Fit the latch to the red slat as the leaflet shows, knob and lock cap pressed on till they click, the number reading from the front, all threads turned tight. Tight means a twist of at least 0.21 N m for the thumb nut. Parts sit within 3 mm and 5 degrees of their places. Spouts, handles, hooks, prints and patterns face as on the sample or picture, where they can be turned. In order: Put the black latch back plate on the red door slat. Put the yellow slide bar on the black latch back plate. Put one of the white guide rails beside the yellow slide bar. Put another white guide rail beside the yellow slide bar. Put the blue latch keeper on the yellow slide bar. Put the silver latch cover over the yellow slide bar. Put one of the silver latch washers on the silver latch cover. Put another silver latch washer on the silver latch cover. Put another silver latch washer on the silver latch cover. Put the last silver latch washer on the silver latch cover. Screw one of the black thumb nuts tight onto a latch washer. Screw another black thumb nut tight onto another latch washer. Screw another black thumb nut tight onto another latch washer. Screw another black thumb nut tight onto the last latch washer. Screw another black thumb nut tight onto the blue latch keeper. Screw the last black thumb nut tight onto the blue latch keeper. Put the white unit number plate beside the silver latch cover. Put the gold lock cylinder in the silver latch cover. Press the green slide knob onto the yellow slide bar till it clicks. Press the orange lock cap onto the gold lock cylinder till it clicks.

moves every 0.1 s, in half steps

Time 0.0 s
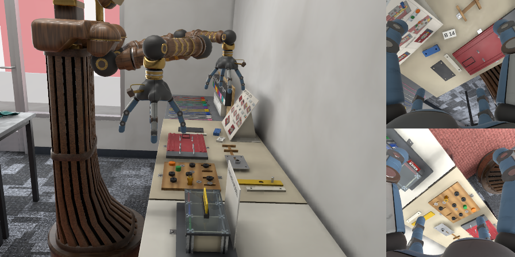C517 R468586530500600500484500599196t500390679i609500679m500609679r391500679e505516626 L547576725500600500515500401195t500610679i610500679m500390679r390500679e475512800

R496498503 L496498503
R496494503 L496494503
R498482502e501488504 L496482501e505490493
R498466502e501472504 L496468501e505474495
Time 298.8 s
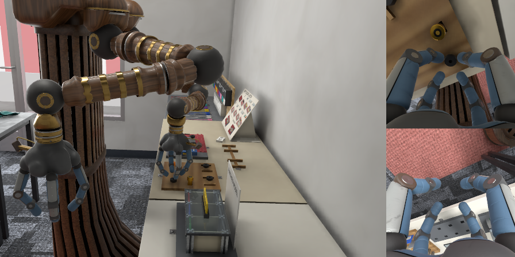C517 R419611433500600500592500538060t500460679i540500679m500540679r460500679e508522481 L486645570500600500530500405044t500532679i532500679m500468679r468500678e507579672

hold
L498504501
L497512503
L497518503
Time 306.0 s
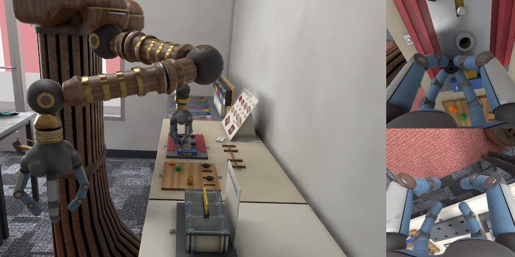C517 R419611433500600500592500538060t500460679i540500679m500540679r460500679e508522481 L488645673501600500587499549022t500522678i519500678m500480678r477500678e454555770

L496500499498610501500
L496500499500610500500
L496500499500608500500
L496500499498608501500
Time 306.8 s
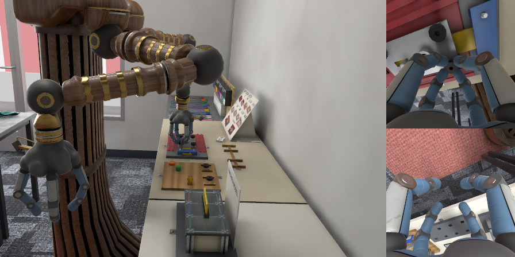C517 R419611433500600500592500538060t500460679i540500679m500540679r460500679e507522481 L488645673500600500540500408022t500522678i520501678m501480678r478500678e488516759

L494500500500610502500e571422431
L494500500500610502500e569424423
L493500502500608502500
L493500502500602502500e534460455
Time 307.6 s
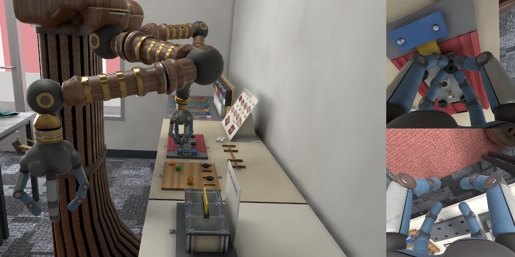C517 R419611433500600500592500538060t500460679i540500679m500540679r460500679e507522481 L488645673500600500408500461022t500521678i520500679m501479678r478499678e504499742

L493500502500594500500e503498497
L495500503502594500500e502502499
L495500503502594500500e502502499
L495500503500594500500e500502498
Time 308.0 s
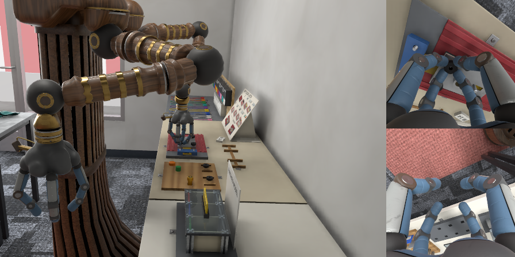C517 R419611433500600500592500538060t500460679i540500679m500540679r460500679e507522481 L488645673500600500405500531022t500521678i520500679m501479678r478499678e504500742

L495500503500596500500e500502498
L497500503500596500500e500500500
L497500503500594500500e500500500
L497500503502594500500r518500490e502500500
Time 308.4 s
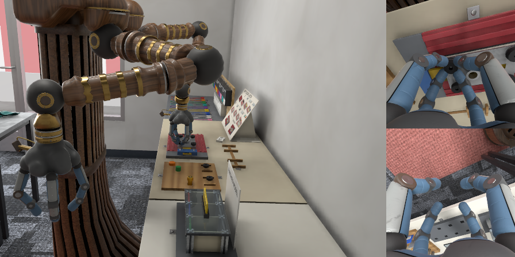C517 R419611433500600500592500538060t500460679i540500679m500540679r460500679e507522481 L488646673501600500450501587022t500521678i520500678m501479678r478499678e503499742

L497500503502582500500e500504502
L497500503500546500500
hold
hold
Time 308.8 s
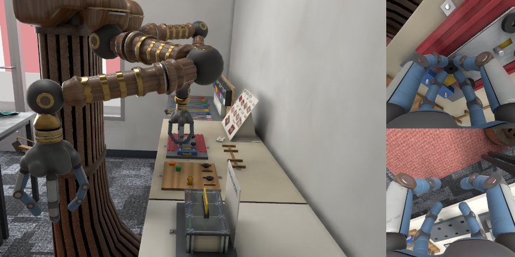C517 R419611433500600500592500538060t500460679i540500679m500540679r460500679e507522481 L488646673500600500487500599022t500521678i520500678m500479678r478499678e503499742

L498498501i482501490m500517491r517500490
L500496502500494500500t500495497i492501496m500508496r508500496
L500496502500492500500t500501500i501500500m501500500r500499500
L500496502500490500500m500499500r499500500
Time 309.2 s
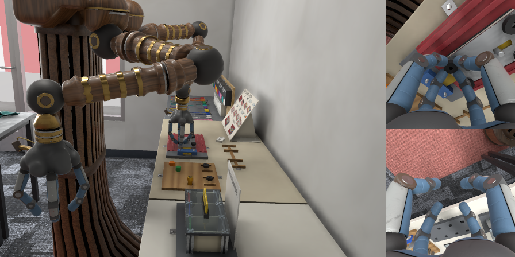C517 R419611433500600500592500538060t500460679i540500679m500540679r460500679e507522481 L488645673500600500484500599025t500522678i521500679m501478679r477499678e503500743

L500496502500478500500t500501500i501500500m500499500r498500500
L500498502500462500500t500502499i501500499m499498499
L498500501500434498500t500504500i503500499m499497499r496501500
L498500501500408498500t500504500i503499499m499496499e444570566
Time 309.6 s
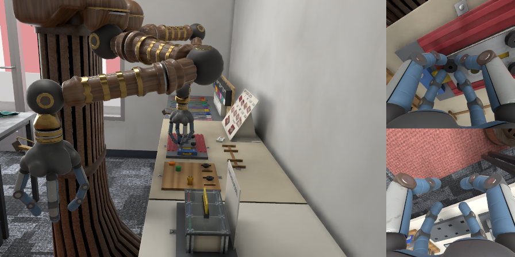C517 R419611433500600500592500538060t500460679i540500679m500540679r460500679e507522481 L488645673500600501454500589030t500525678i524501679m501475678r475499678e498505749

L498500501500398500500t500501500m500497500r499500500
L499500504500398500500t500501500i503500500r499500500
L498500501500398498500m500499500e433580551
L498500500500396498500t500501501m500499501
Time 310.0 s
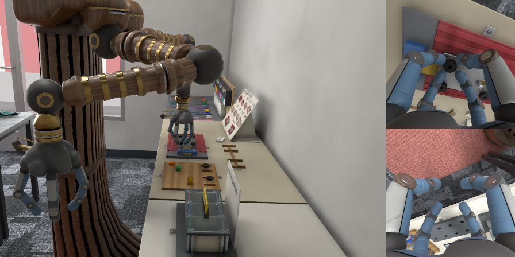C517 R419611433500600500592500538060t500460679i540500679m500540679r460500679e507522481 L488645673499600501405499530035t500527678i527500678m500473678r473500678e484522762

L498500500500396498500t500501501r499500501
L498500501500398498500e429584529
L498500501500398498500i501500500
L498500501500396498500e426588514
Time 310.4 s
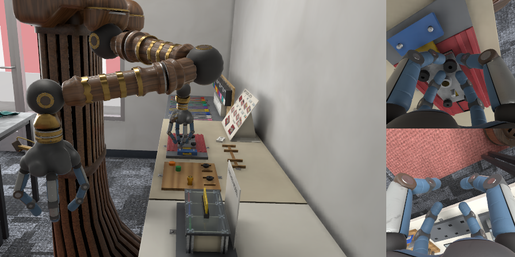C517 R419611433500600500592500538060t500460679i540500679m500540679r460500679e507522481 L488645673499600501412500453037t500528679i528500678m500472679r471500679e468540769

L498500501500396500500
L498500501500398500500e426588500
L498500501500398498500
L498500500500398498500e426588483
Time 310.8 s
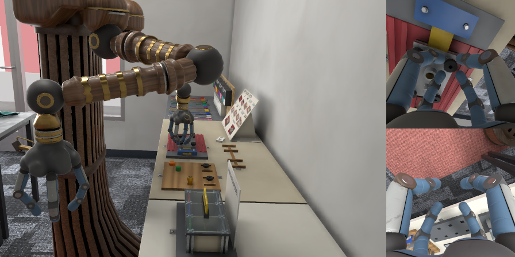C517 R419611433500600500592500538060t500460679i540500679m500540679r460500679e507522481 L488645673499600500472499404037t500528679i529500678m500472679r471500679e451559769

L498500500502398499500
L498500500502396500500e430588466
L498500501500396500500e426588458
L498500501500398498500e430586451
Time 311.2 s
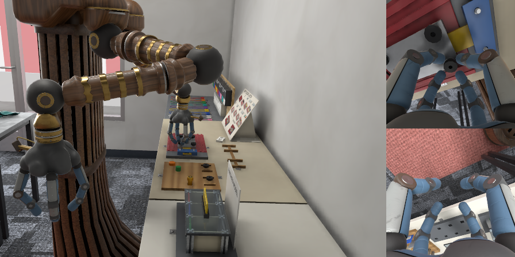C517 R419611433500600500592500538060t500460679i540500679m500540679r460500679e507522481 L488645673499600499549500413037t500528679i529500678m500472679r471500679e434578762

L498500501502398499500
L498500500502398500500e440578435
L498500500502398500500e438576426
L498500500502396499500e443572424
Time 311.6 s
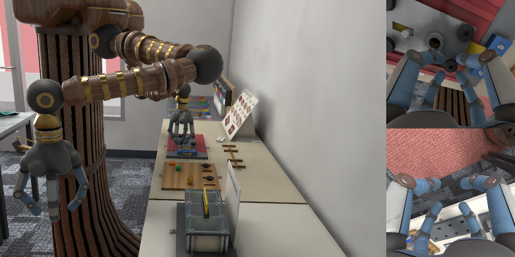C517 R419611433500600500592500538060t500460679i540500679m500540679r460500679e507522481 L488645673499600499596500473037t500528679i529500678m500472679r471500679e419596749

L498500501502396499500e450566421
L500500502502400500500e455560418
L498500501502406500500e475536444
L498500501502414500500e495514478
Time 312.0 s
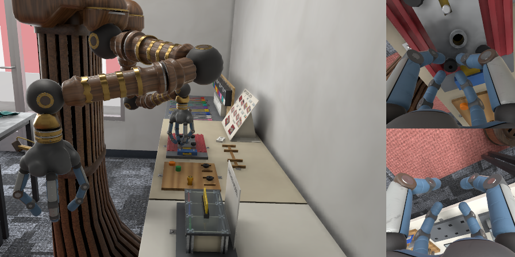C517 R419611433500600500592500538060t500460679i540500679m500540679r460500679e508522481 L488645673500600499588500548037t500528679i529500678m500472679r471500679e409607733

L498502501500418500500e502504492
L498502501500418500500e501504494
L498500501500424500500e506500501
L498498501500454500500
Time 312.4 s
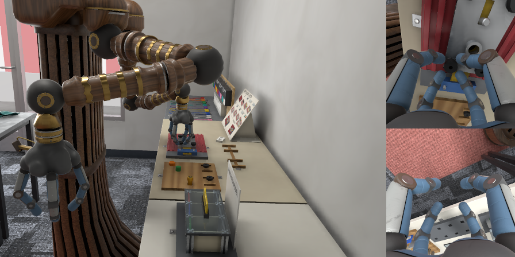C517 R419611433500600500592500538060t500460679i540500679m500540679r460500679e508522481 L488645673500600500550500587037t500528679i529500678m500472679r471500679e409608733

L498498501500484500500e506498501
hold
hold
hold
hold
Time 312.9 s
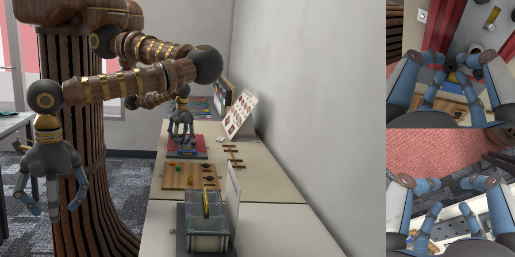C517 R419611433500600500592500538060t500460679i540500679m500540679r460500679e508522481 L488645673500600500537500593037t500528679i529500678m500472679r471500679e409607733

L498502501500502500500t500495500i496500501m500505500r506500500e506494510
L498504501500506500500e511486521
L500502502500508500500t500494500i495500500m500506500r506500500e514484524
L500500502498510500500t500499500i494500500m500506500r506500500e519482530
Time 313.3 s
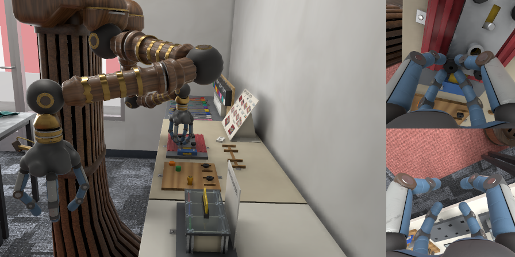C517 R419611433500600500592500538060t500460679i540500679m500540679r460500679e508522481 L488645673500600500540500591028t500524679i525500679m500476679r476500680e411605737

L498500501498520500500i494500499m500506499r501500499e532464552
L498500501500536500500t500497499i498500499m500503499r503500498e533462550
L497500503500566500500t500491496i491500495m500509495r511500494e539456551
L499500504498592500500t500486494i484501491m501516491r519500491
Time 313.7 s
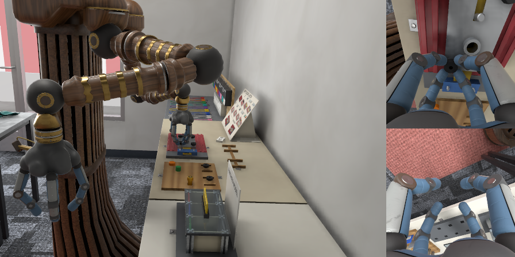C517 R419611433500600500592500538060t500460679i540500679m500540679r460500679e508522481 L488645673500600500566500575024t500523679i522499679m499479679r478500679e419597747

L500500502498604500500t500485492i480501489m501521488r522500488e563426570
L498498501498606500500
L498498501498606500500i481502489e571418555
L498498501498606500500
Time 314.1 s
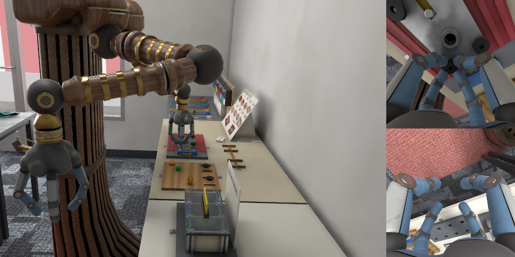C517 R419611433500600500592500538060t500460679i540500679m500540679r460500679e508522481 L488646673500600500600500505022t500521679i521499678m499479679r479500679e434580762

L498498501498606500500m502520488r520499488e574414540
L498498501500604500500
L498498501500604500500e577412524
L498498501498606501500
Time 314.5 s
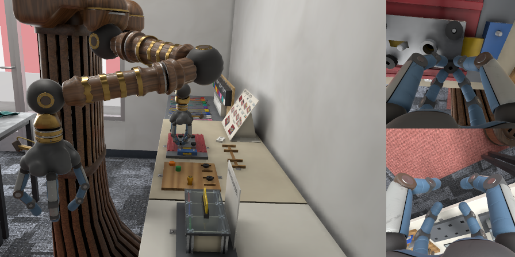C517 R419611433500600500592500538060t500460679i540500679m500540679r460500679e507522481 L488646673500600501573500431022t500521679i521499678m500479679r479500678e451560769

L498498501498606501500e572412508
L498498501498604500500i482503489r520499489
L498498501500604500500
L498498501500604500500e577414482
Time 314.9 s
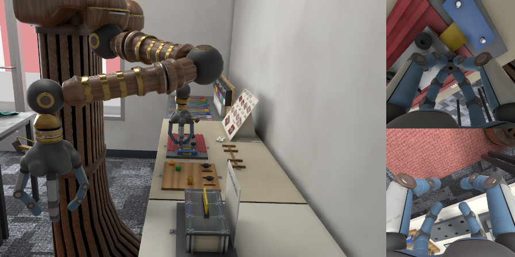C517 R419611433500600500592500538060t500460679i540500679m500540679r460500679e507522481 L488646673500600501500501400022t500521679i521500678m500479679r480500678e468541769

L500496502500604502500
L498496501500606502500
L498498501498606500500
L498496501498604500500e563424456
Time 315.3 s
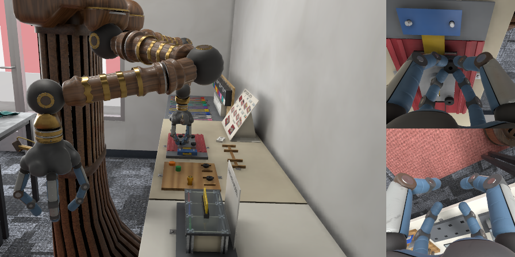C517 R419611433500600500592500538060t500460679i540500679m500540679r460500679e507522481 L488646673500600500428500431022t500521679i521500678m500479679r480500678e484522762

L498496501500604502500
L498496501500606502500
L498496501500606500500
L498496501500604500500
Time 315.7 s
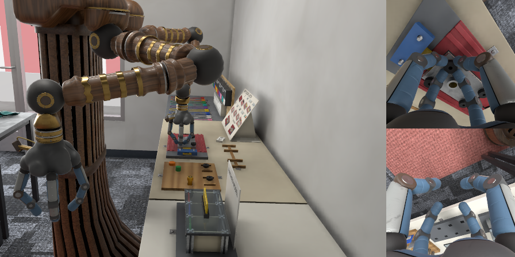C517 R419611433500600500592500538060t500460679i540500679m500540679r460500679e507522481 L488646673500600500400500494022t500521679i521500678m500479679r480500678e498506749

L498496501500600500500e541450444
L498496501500596500500e517478475
L498496501500594500500e507490489
L498496501500592500500e503494495
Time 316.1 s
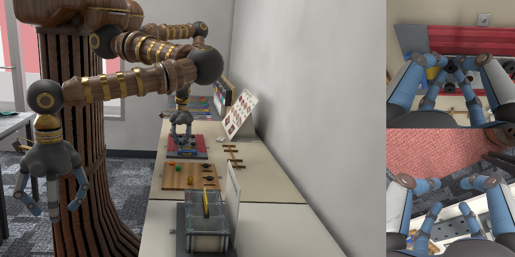C517 R419611433500600500592500538060t500460679i540500679m500540679r460500679e507522481 L488646673500600500430500571022t500521679i521500678m500479679r480500678e504499742

L498496501500592500500e500496500
L498496501500592500500e500496498
L497496503500580500500e498498501
L497496503500544500500
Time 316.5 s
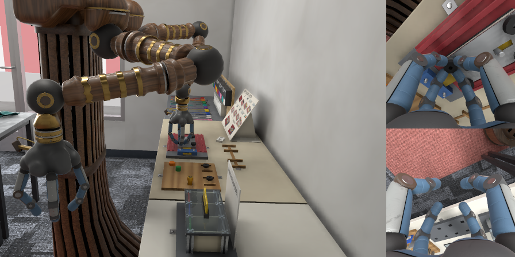C517 R419611433500600500592500538060t500460679i540500679m500540679r460500679e507522481 L488646673500600500490500599022t500521679i521500678m500479679r480500678e503500742

hold
hold
Lt500487493i483502491m501518489r517499490
L497494503500496500500t500494497i492501496m500509495r508500496
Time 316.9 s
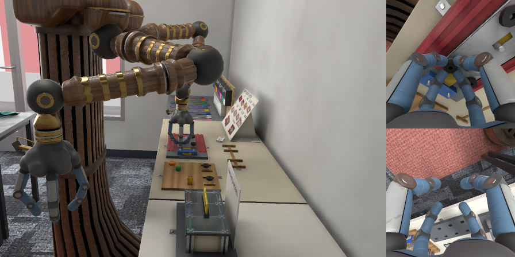C517 R419611433500600500592500538060t500460679i540500679m500540679r460500679e507522481 L488646673500600500495500600022t500521679i521500678m500479679r480499678e504500742

L498494501500492500500t500501500i501500500m499500500r500501500
L498496501500490500500m500499500r499500500
L498496501500478500500t500502500i501500500m500499500r499500500
L497496503500462500500t500502499i501500499m500499499r498500499
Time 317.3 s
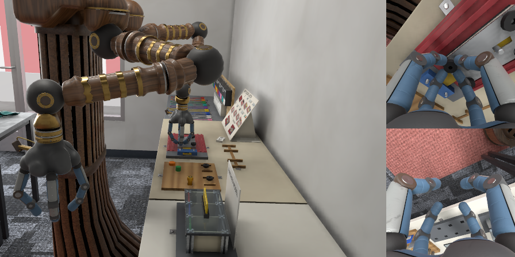C517 R419611433500600500592500538060t500460679i540500679m500540679r460500679e507522481 L488645673500600500485500599027t500523679i524500679m501477679r477499679e502501744

L497498503500434500500t500503499i503500499m500497499r497501499e460544552
L498500501500406500500t500505500i506500500m499494499r494501499
L498502501500394498500r495501500
L498500501500394498500i502500501m500497501e434582557
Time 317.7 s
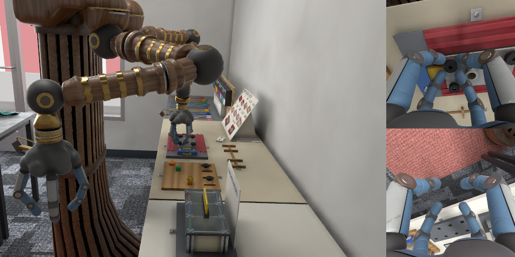C517 R419611433500600500592500538060t500460679i540500679m500540679r460500679e507522481 L488645673500600501429499570037t500528679i529500678m500472678r472500678e491513756

L498500501500394500500m500499501r499500501
L498500501500394500500e429584542
L500500500500396498500
L498500500500396498500e427588529
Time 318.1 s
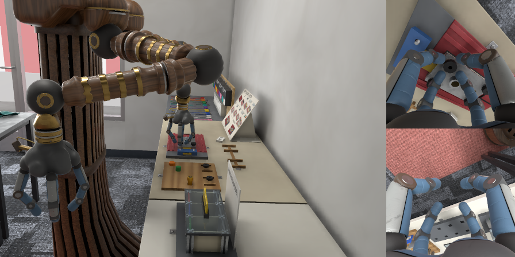C517 R419611433500600500592500538060t500460679i540500679m500540679r460500679e507522481 L488645673499600500400499506039t500529679i529500679m500471679r471500679e476532766

L498500501500394498500
L498500501500394498500e422590513
L498500501500394498500
L498500501500394498500e425590495
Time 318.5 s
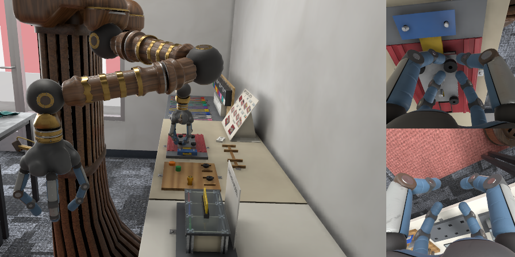C517 R419611433500600500592500538060t500460679i540500679m500540679r460500679e507522481 L488645673499600500434500425039t500529679i528500679m500471679r471500679e458551770

L498500500500394500500e425592487
L498500500500394500500e425592479
L498500501502396499500e427590471
L498500501502396499500
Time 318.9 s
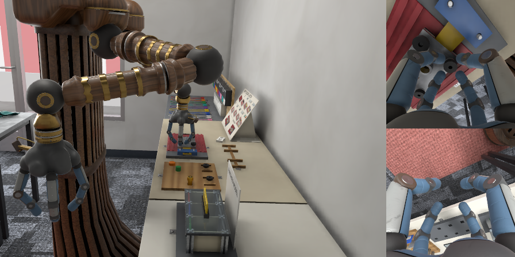C517 R419611433500600500592500538060t500460679i540500679m500540679r460500679e507522481 L488645673499600500510500400039t500529679i528500679m500471679r471500679e441571766

L498500501500394500500e429584455
L498500501500394500500e430586443
L498500500502394499500e434584436
L498500500502394499500e439578431
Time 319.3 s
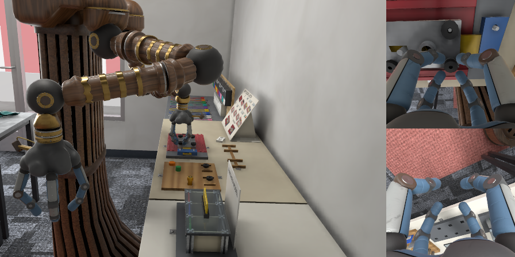C517 R419611433500600500592500538060t500460679i540500679m500540679r460500679e507522481 L488645673500600499579500439039t500529679i528500679m500471679r471500679e424590754

L498500500502394500500e443574425
L498500501502396500500e447570418
L498500501502396500500
L498500500502396500500e458556415
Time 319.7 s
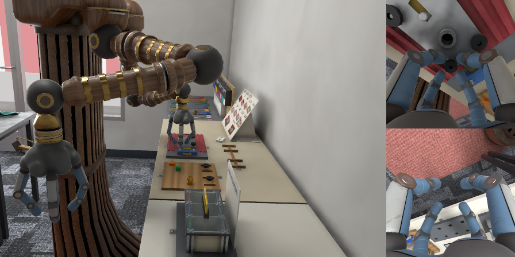C517 R419611433500600500592500538060t500460679i540500679m500540679r460500679e508522481 L488645673500600499599500516039t500529679i528500679m500471679r471500679e411605737

L500500502502404500500e474538440
L498500501502412500500e494516476
L498500501502414500500e498510485
L500500502500410500500e496510483
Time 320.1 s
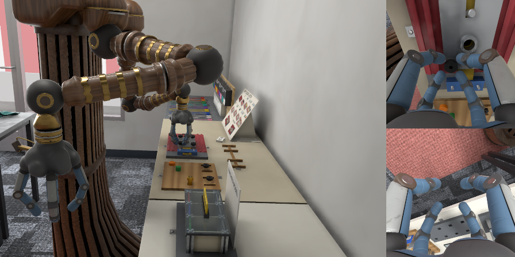C517 R419611433500600500592500538060t500460679i540500679m500540679r460500679e508522481 L488645673500600500564500577039t500529679i528500679m500471679r471500679e407610729

L498500501500420500500e499506489
L498500501500456500500
hold
hold
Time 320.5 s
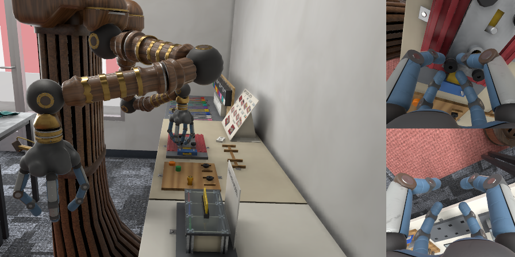C517 R419611433500600500592500538060t500460679i540500679m500540679r460500679e508522481 L488645673500600500532500595039t500529679i528500679m500471679r471500679e406611727

L498502501t500499500i499500500m500502500r502500500e509494513
L498502501500504500500t500495500i495500500m500506500r505500500e512488524
L498502501500508500500r506500500e514486526
L498500501500510500500t500495500i495500500m500506500r506500500e517482531
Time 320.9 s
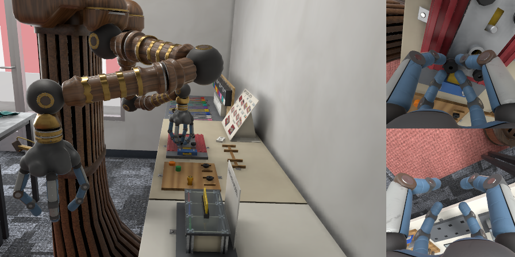C517 R419611433500600500592500538060t500460679i540500679m500540679r460500679e508522481 L488646673500600500534500594033t500526679i526500679m500474679r474500679e408609731

L498500501500520498500t500495500i495500500m500506500r506500500e530466553
L498500501500534500500t500499500i495500500m500506500r501500500e548446580
L499500504498550500500t500497498i495500498m500505497r506500497e557434585
L499500504498560500500t500491495i488500493m500512492r514500492
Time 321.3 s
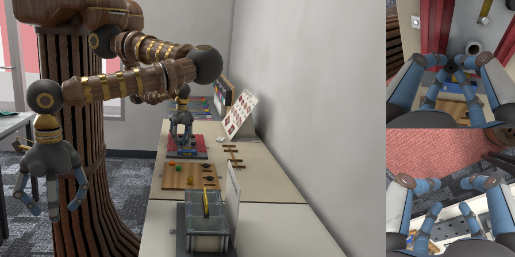C517 R419611433500600500592500538060t500460679i540500679m500540679r460500679e508522481 L488646673500600500557500582026t500524679i523500680m500478680r477500680e418598746

L498500501498564500500t500486493i481500489m500520488r521500488
L498500501498576500500t500486492i480501488m501521487r522500487e549442552
L498498501498594500500m500520489e560430555
L498498501500604500500t500487493i481500489r520501489
